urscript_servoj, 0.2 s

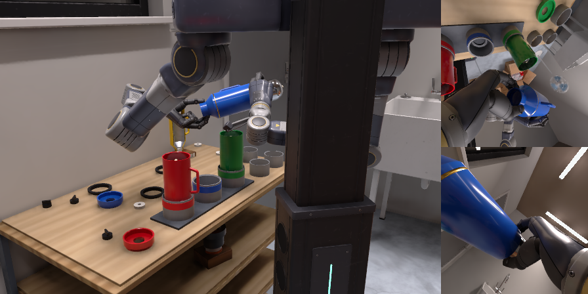R joints 13 25 -83 93 -91 -89 68, 501 -43 371, 86 -49 -17, 27 15 95, 65, tips 15 6 125, 24 86 126, 6 87 125, -10 43 56, -22 41 51. L joints 45 53 -55 57 110 -99 93, 526 156 317, -8 -96 27, 7 27 96, 38, tips 16 -19 124, 25 -72 125, 8 -73 125, -10 -43 56, -22 -42 51. Torso joints 669. Base. Camera -784 312 615, 94 -15 -31, -16 -99 -1
servoj([0.2264, 0.4425, -1.4471, 1.6168, -1.5858, -1.5479, 1.1801]) # right
rq_move(81) # right
set_thumb([0.015, 0.006, 0.125]) # right
set_index([0.024, 0.086, 0.126]) # right
set_middle([0.006, 0.087, 0.125]) # right
set_ring([-0.010, 0.043, 0.056]) # right
set_little([-0.022, 0.041, 0.051]) # right
servoj([0.7888, 0.9293, -0.9545, 0.9910, 1.9162, -1.7287, 1.6149]) # left
rq_move(154) # left
set_thumb([0.016, -0.019, 0.124]) # left
set_index([0.025, -0.072, 0.125]) # left
set_middle([0.008, -0.073, 0.125]) # left
set_ring([-0.010, -0.043, 0.056]) # left
set_little([-0.022, -0.042, 0.051]) # left
set_torso([0.669])
set_base([0.000, 0.000, 0.0000])

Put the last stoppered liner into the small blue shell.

servoj([0.2277, 0.4423, -1.4488, 1.6187, -1.5857, -1.5461, 1.1803]) # right
rq_move(121) # right
set_thumb([0.018, 0.045, 0.118]) # right
set_index([0.022, 0.066, 0.124]) # right
set_middle([0.006, 0.066, 0.121]) # right
set_little([-0.021, 0.041, 0.052]) # right
servoj([0.7889, 0.9280, -0.9535, 0.9903, 1.9184, -1.7292, 1.6133]) # left
rq_move(194) # left
set_thumb([0.022, -0.068, 0.102]) # left
set_index([0.021, -0.046, 0.116]) # left
set_middle([0.006, -0.048, 0.115]) # left
set_ring([-0.011, -0.042, 0.056]) # left
set_little([-0.021, -0.042, 0.051]) # left
set_base([0.000, 0.000, 0.0001])
